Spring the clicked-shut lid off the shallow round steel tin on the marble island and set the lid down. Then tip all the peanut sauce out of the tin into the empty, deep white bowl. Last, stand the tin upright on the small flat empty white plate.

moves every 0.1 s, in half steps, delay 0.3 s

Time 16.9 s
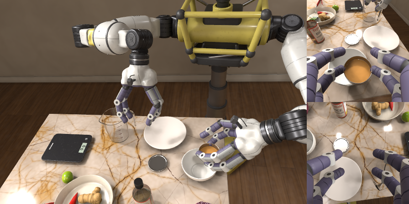C541 R459688438487589456404499526083t529446734i529554735m471554735r471446734e385639558 L528702400422558524529499596067t529546735i529453734m471449735r471551735e666717445

R473482551484502504500 L500502482m500549484r500451484
R482488533491502502500
R493494513498502501500 Lm500550484r500450483
Lr500449483
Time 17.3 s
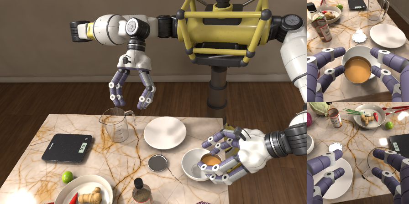C541 R449679457480574435404500529083t529446734i529554735m471554735r471446734e375643581 L528702387423558526531499595067t529546735i529453734m471450735r471551735e662710443

R500500498 L500500498500500500500m500551483
hold
hold
hold
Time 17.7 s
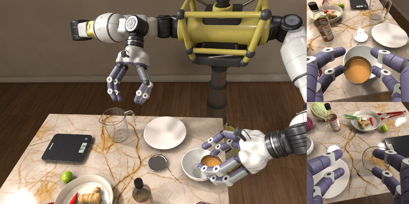C541 R447677461479570432404500530083t529446734i529554735m471554735r471446734e373644588 L528702386423559524530500595067t529546735i529453734m471450735r471551735e662709443

hold
hold
hold
hold
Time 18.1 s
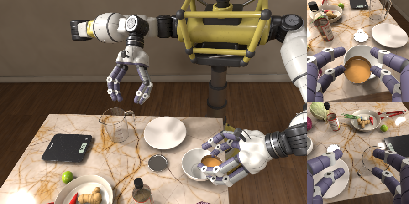C541 R447677461479571433405500530083t529446734i529554735m471554735r471446734e373644587 L528702386423559524530500595067t529546735i529453734m471450735r471551735e662709442

hold
hold
hold
hold
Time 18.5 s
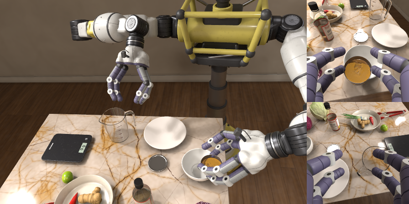C541 R447677461479571433405500530083t529446734i529554735m471554735r471446734e373644587 L528702386423559524530500595067t529546735i529453734m471450735r471551735e662709442

hold
hold
hold
hold
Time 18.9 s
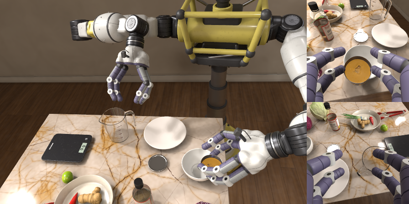C541 R447677461479571433405500530083t529446734i529554735m471554735r471446734e373644587 L528702386423559524530500595067t529546735i529453734m471450735r471551735e662709442

hold
hold
hold
hold
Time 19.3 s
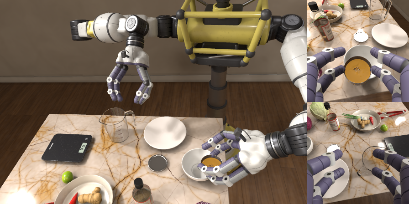C541 R447677461479571433405500530083t529446734i529554735m471554735r471446734e373644587 L528702386423559524530500595067t529546735i529453734m471450735r471551735e662709442

hold
hold
hold
hold
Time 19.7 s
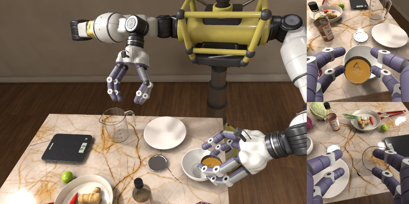C541 R447677461479571433405500530083t529446734i529554735m471554735r471446734e373644587 L528702386423559524530500595067t529546735i529453734m471450735r471551735e662709442

hold
hold
hold
hold
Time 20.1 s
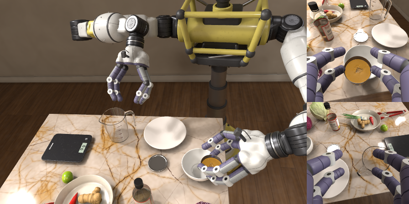C541 R447677461479571433405500530083t529446734i529554735m471554735r471446734e373644587 L528702386423559524530500595067t529546735i529453734m471450735r471551735e662709442

hold
L498500501494502492500e490490498
L493500504487502486500
L488498507482504479500
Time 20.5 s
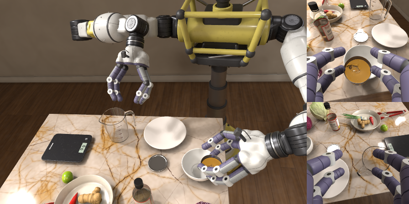C541 R447677461479571433405500530083t529446734i529554735m471554735r471446734e373644587 L528702386423559524530500595067t529546735i529453734m471450735r471551735e662709442

R500500502 L488502507480506474500
L488502507478506472500
L485504509476506471500
L485502511476506473500
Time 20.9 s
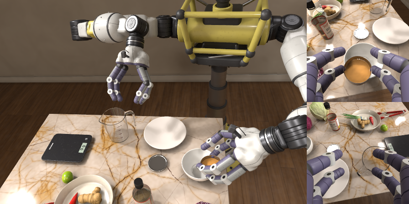C541 R447677461479571433405500530083t529446734i529554735m471554735r471446734e373644587 L527703386427565521531504595067t529546735i529453734m471450735r471551735e660705441

L487500511478506474500
L489500510476506473500
L487500509475506475500
L489500510475506475500
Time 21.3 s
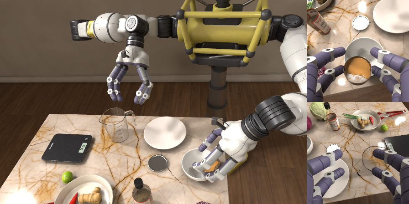C541 R447677461479571433405500530083t529446734i529554735m471554735r471446734e373644587 L524704388445583510539515591067t529546735i529453734m471450735r471551735e654694438

L489498510475506475500e467466500
L489496510475506475500e467462500
L489496512477506478500e476452498
L491496510475506477500e482442498
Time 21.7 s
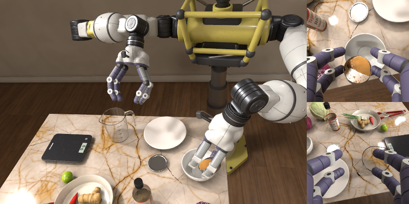C541 R447677461479571433405500530083t529446734i529554735m471554735r471446734e373644587 L523705389462592495546523586067t529546735i529453734m471450735r471551735e648684437

L491498510475506477500e480440499
Re500500502 L488500514475506477500e477442503
Re500500502 L488500514477506478500e476442504
L488500514475506477500e469448507
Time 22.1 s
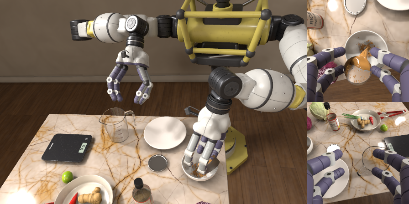C541 R447677461479571433405500530083t529446734i529554735m471554735r471446734e373644587 L521705391478595478555531578067t529546735i529453734m471450735r471551735e643674437

Re499496504 L490498514474506479500e473448508
L490502514476506480500e471446509
L490496514474506479500e466446512
L490502516474506479500e466452514
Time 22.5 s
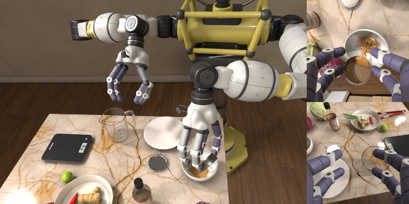C541 R447677461479571433405500530083t529446734i529554735m471554735r471446734e373644587 L520705393493591459564535568067t529546735i529453734m471450735r471551735e638662438

L488500516474506481500e467444517
L493496513476506482500e465448518
L492496515476506480500e462452521
L492498515474506481500e459446525
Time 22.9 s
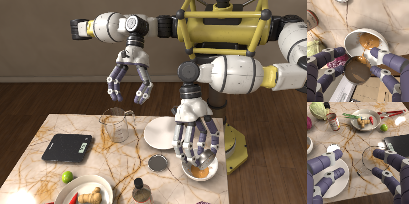C541 R447677461479571433405500530083t529446734i529554735m471554735r471446734e373643587 L518705395505580441573538557067t529546735i529453734m471450735r471551735e631651441

L492498515474506481500e455440530
L495496511479504485500e462446530
L498498508488502489500e472468520
L499498504495500495500
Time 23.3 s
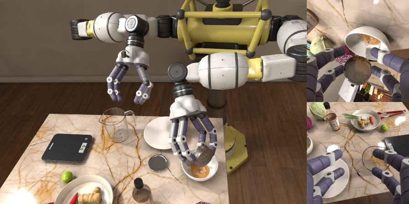C541 R447677461479571433405500530083t529446734i529554735m471554735r471446734e373643587 L517704397513564424581538545067t529546735i529453734m471450735r471551735e623639445

hold
hold
hold
hold
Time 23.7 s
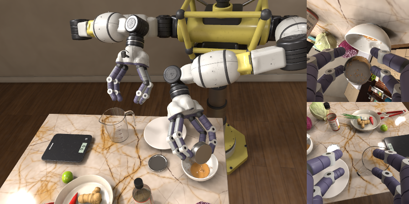C541 R447677461479571433405500530083t529446734i529554735m471554735r471446734e373643587 L516703398516552416585536539067t529546735i529453734m471450735r471551735e616631450

hold
hold
hold
hold
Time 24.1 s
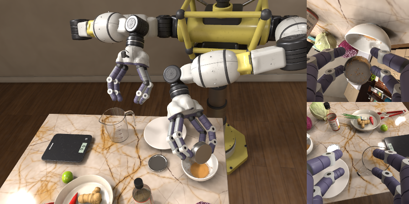C541 R447677461479571433405500530083t529446734i529554735m471554735r471446734e373643587 L516703398516553417585536539067t529546735i529453734m471450735r471551735e616631450

hold
L501498496505500503500
L501494494512498509500
L506490491519496513500
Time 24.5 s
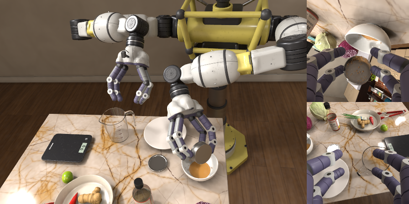C541 R447677461479571433405500530083t529446734i529554735m471554735r471446734e373643587 L516703398516553417585536539067t529546735i529453734m471450735r471551735e616631450

L509488488525496516500
L508486485528494519500
L508488485530494522500
L507488487530494522500
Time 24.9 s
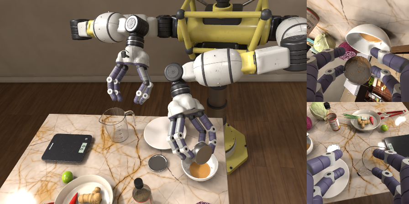C541 R447677461479571433405500530083t529446734i529554735m471554735r471446734e373643588 L517702398514561422582537544067t529546735i529453734m471450735r471551735e620631448

L506490491528494521500
L497492503528496521500
L487496518530498522500
L477500534528500521500
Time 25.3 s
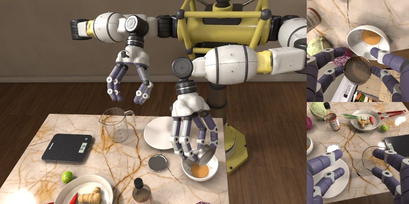C541 R447677461479571432405500530083t529446734i529554735m471554735r471446734e373643588 L518700396507578438574537556067t529546735i529453734m471450735r471551735e630634444

L467502550527500523500
L463506557528500521500
L461506556528500521500
L461508558529500524500
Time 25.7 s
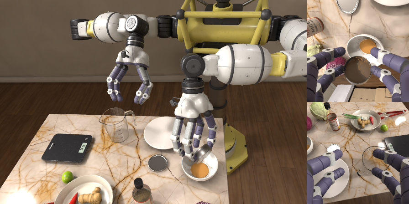C541 R447677461479571433405500530083t529446734i529554735m471554735r471446734e373643588 L515699400495590458567535566067t529546735i529453734m471450735r471551735e636638442

L463508557529502524500
L463510559529502524500
L461510558530502522500
L463508557530500522500
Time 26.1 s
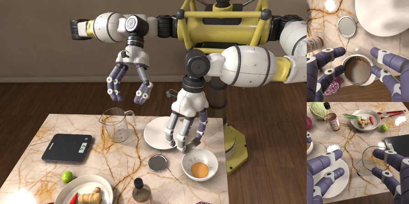C541 R447677461479571433405500530083t529446734i529554735m471554735r471446734e373643588 L506700414479595477561531573067t529546735i529453734m471450735r471551735e638646440

L463508557529500524500
L463510557529502524500
L463512557529502524500
L461512558531500524500
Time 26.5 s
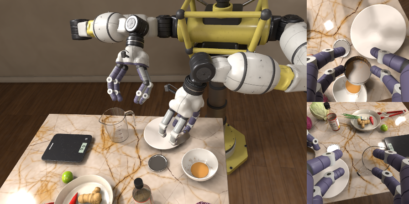C541 R447677461479571433405500530083t529446734i529554735m471554735r471446734e373643588 L496702428464593498556523579067t529546735i529453734m471450735r471551735e640656438

L463514559531500524500
L467518550529502524500
L473526543529502524500
L483538527529500524500
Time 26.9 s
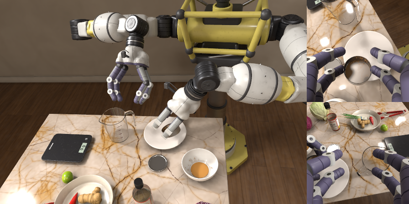C541 R447677461479571433405500530083t529446734i529554735m471554735r471446734e373643588 L489703440450585515553516583067t529546735i529453734m471450735r471551735e642670437

L496544507526500521500
L502540499520500517500
L500530500514500512500
L500516502507500506500
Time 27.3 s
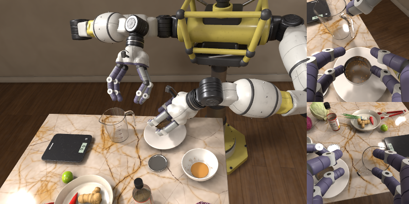C541 R447677461479571433405500530083t529446734i529554735m471554735r471446734e373643588 L481707451438571533552506585067t529546735i529453734m471450735r471551735e645689439

hold
hold
hold
hold
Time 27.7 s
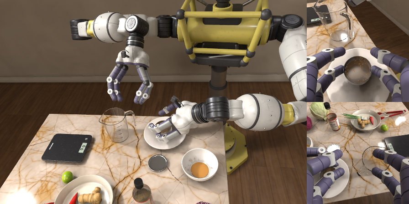C541 R447677461479571433405500530083t529446734i529554735m471554735r471446734e373643588 L481714451430559541551500586067t529546735i529453734m471450735r471551735e649701441

L500512500
L500524500
L500526500
L500518500
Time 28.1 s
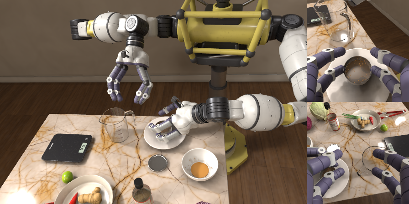C541 R447677461479571433405500530083t529446734i529554735m471554735r471446734e373643587 L481714451430559541551500586067t529546735i529453734m471450735r471551735e649701441

L500512500
L500510500t500507500i500493500m500545485r500455485
Lt500519500i500482500m500533489r500467489
Lt500520500i500480500m500527491r500473491
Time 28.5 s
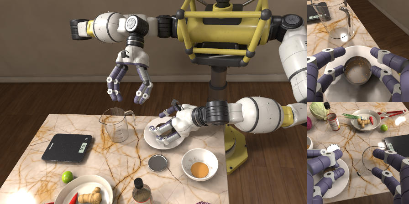C541 R447677461479571433405500530083t529446734i529554735m471554735r471446734e373643587 L481718451431559541551500586067t529546735i529453734m471450735r471551735e650704442

Lm500524492r500476492
L500502500m500520493r500478493
Lm500517495r500481495
Lm500514496r500485496
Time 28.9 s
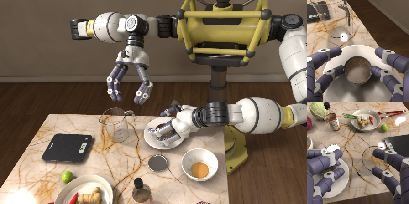C541 R447677461479571433405500530083t529446734i529554735m471554735r471446734e373643587 L481720451430559541551500586091t529559735i529443735m471450734r471551734e650704442

Lm500512498r500488497
Lm500509499r500491498
Lm500506500r500494499
Lm500502500r500497500
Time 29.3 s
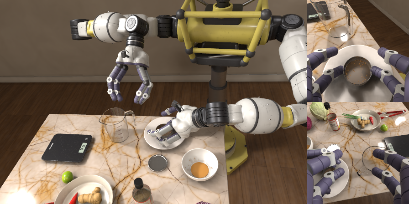C541 R447677461479571433405500530083t529446734i529554735m471554735r471446734e373643587 L481720451430559541551500586109t529567735i529433734m471449732r471551733e650705442

Lm500500501r500500501
Lm500497501r500503501
Lm500494501r500506501
Lm500492501r500508501
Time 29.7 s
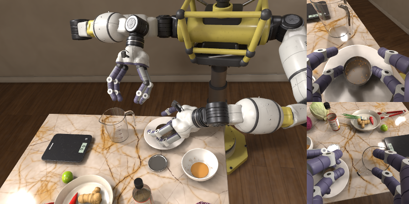C541 R447677461479571433405500530083t529446734i529554735m471554735r471446734e373643587 L481720451431559541551500586109t529567735i529433734m471447733r471552732e650705442

Lm500489501r500511501
Lm500491501r500510501
Lm500493500
Lr500504500
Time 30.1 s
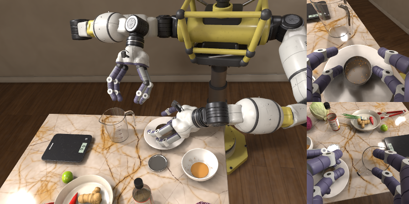C541 R447677461479571433405500530083t529446734i529554735m471554735r471446734e373643587 L481720451431559541551500586109t529567735i529433734m471442734r471557734e650705442

hold
L502498500
L507486496
L515472491
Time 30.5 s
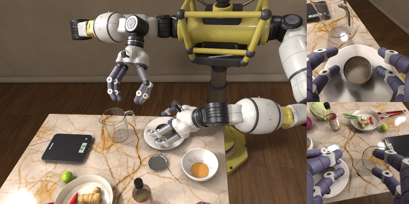C541 R447677461479571433405500530083t529446734i529554735m471554735r471446734e373643587 L481720451431559541551500586109t529567735i529433734m471433735r471567735e650705442

L524458485
R500500500 L529450484
L530440480500502498500
L530438480499502496500
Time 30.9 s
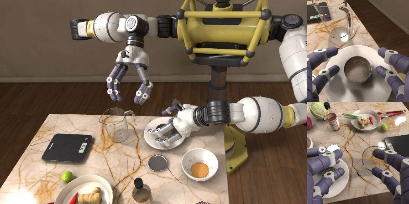C541 R447677461479571433405500530083t529446734i529554735m471554735r471446734e373643587 L482718451430559541551500586109t529567735i529433734m471432734r471568735e651703441

L531430481494502490500
L534426480491500485500
L531426481493500486500
L526438486493502488500
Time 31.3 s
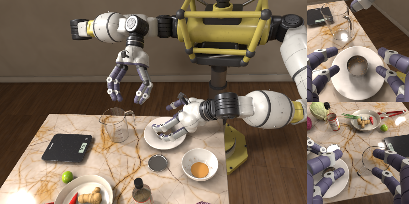C541 R447677461479571433405500530083t529446734i529554735m471554735r471446734e373643588 L489704446431560541551500586109t529567735i529433734m471432734r471568735e654696439

L519452488494502490500
L510470494498500493500
L505486497499500496500
hold
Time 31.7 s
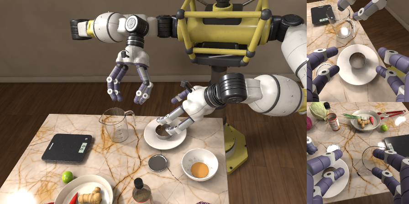C541 R447677461479571433405500530083t529446734i529554735m471554735r471446734e373643587 L497689442437568537551500586109t529567735i529433734m471432734r471568735e654681436

L500500500
hold
hold
hold
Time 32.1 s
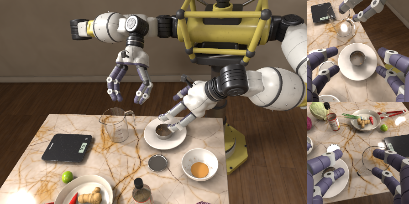C541 R447677461479571433405500530083t529446734i529554735m471554735r471446734e373643587 L499685441439571537551500586109t529567735i529433734m471432734r471568735e653676436

hold
hold
hold
hold
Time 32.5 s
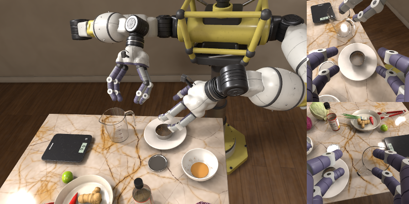C541 R447677461479571433405500530083t529446734i529554735m471554735r471446734e373643587 L499685441439571537552500586109t529567735i529433734m471432734r471568735e653676436

hold
hold
hold
hold
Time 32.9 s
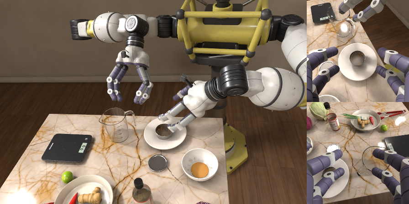C541 R447677461479571433405500530083t529446734i529554735m471554735r471446734e373643587 L499685441439571537552500586109t529567735i529433734m471432734r471568735e653676436

hold
hold
hold
hold
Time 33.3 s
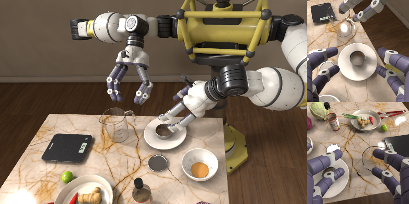C541 R447677461479571433405500530083t529446734i529554735m471554735r471446734e373643587 L499685441439571537552500586109t529567735i529433734m471432734r471568735e653676436

hold
hold
hold
hold
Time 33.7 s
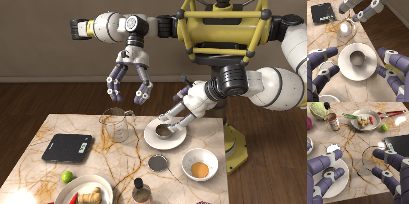C541 R447677461479571433405500530083t529446734i529554735m471554735r471446734e373643587 L499685441439571537552500586109t529567735i529433734m471432734r471568735e653676436

done
